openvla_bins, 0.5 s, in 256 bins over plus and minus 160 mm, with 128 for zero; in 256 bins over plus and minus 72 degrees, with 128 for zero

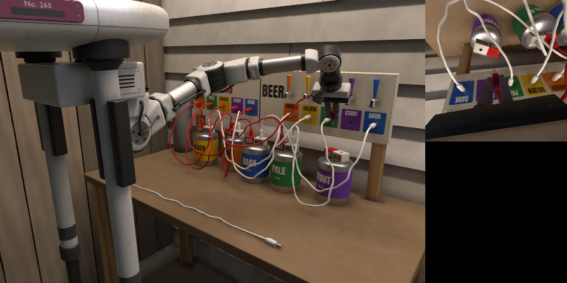R 413 -93 1118, 29 69 66, -85 -12 51, 14. Base. Camera 539, -1 -96 -27

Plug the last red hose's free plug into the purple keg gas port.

141 169 157 130 128 127 0 128 128 128
